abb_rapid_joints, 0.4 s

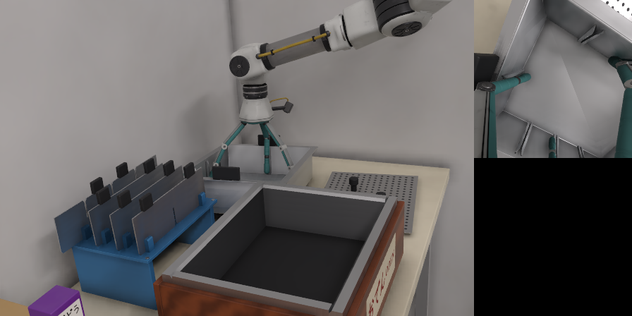R joints 29 51 -28 50 64 -75 -90, 471 -662 790, 2 8 -100, 31 95 8, 175, tips 0 -59 200, 107 58 187, -106 59 187. Torso joints 517. Base. Camera 456 583 1325, 5 -93 -36, -100 -2 -9
MoveAbsJ [29.2,51.2,-27.7,49.8,64.0,-74.6,-90.3], vmax, fine, tool0;
g_MoveTo 174.9;
Set_thumb [0.0,-58.7,200.4];
Set_index [106.7,58.5,186.7];
Set_middle [-106.0,58.9,186.6];
Set_torso [516.8];
Set_base [0.0,0.0,0.0];

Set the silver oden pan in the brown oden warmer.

MoveAbsJ [28.9,51.3,-27.5,49.8,64.2,-74.3,-90.5], vmax, fine, tool0;
g_MoveTo 174.8;
Set_thumb [0.0,-84.7,197.5];
Set_index [116.7,75.2,174.4];
Set_middle [-116.9,74.5,174.7];
Set_base [-0.1,-0.3,0.0];
